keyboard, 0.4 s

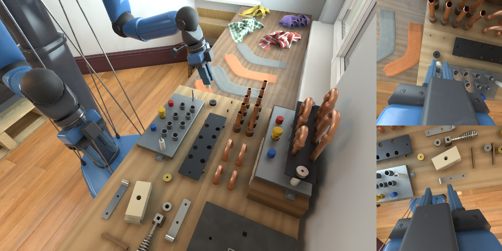R -238 480 321, 34 93 -16, -42 0 -91, 40. L 57 499 665, 32 94 -14, -41 0 -91, 17. Base. Camera 628, -3 75 66, 100 3 0

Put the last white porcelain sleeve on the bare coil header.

L> a49 f9 s1 x17
